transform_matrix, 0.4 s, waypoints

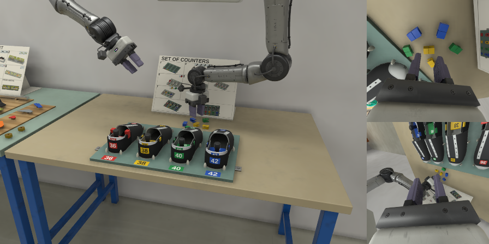R 161 -204 309, 0 70 -71, 0 -71 -70, 27. L -52 -11 66, 0 0 -100, -76 65 0, 32. Base. Camera 1134 217 538, -89 -22 -39, -24 97 2
right matrix: 1.000 -0.004 -0.004 0.161 0.000 -0.711 0.704 -0.204 -0.006 -0.704 -0.711 0.309; gripper: 0.027
left matrix: -0.654 -0.757 -0.003 -0.052 -0.757 0.654 -0.002 -0.011 0.004 0.001 -1.000 0.066; gripper: 0.032
base: 0.000 0.000 0.000

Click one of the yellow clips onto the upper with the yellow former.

right matrix: 1.000 -0.004 -0.004 0.160 0.000 -0.711 0.704 -0.204 -0.005 -0.704 -0.711 0.309
left matrix: -0.126 -0.992 -0.005 -0.055 -0.992 0.126 -0.006 -0.009 0.006 0.004 -1.000 0.067
